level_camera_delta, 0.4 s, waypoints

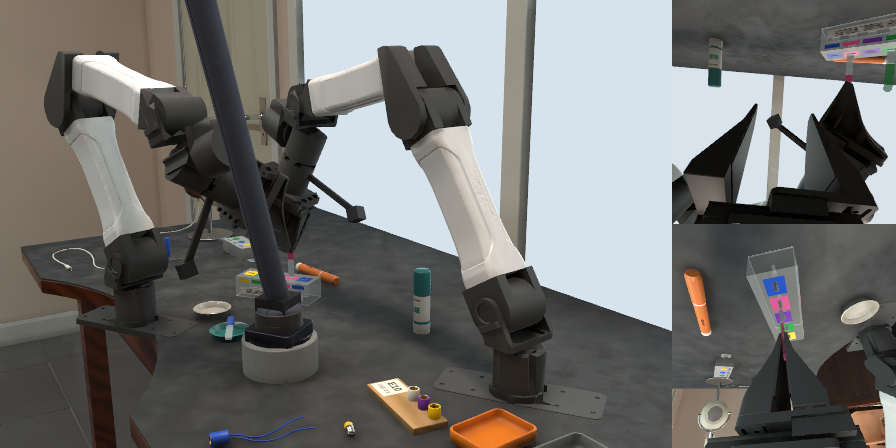R -80 312 1170, -39 91 17, -40 0 -92, 2. L -97 266 1035, 72 50 48, -50 -11 86, 55. Camera 1204, 0 23 97, 100 2 0

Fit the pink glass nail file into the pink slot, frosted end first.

R500513500500500500498 L500500500500500500500
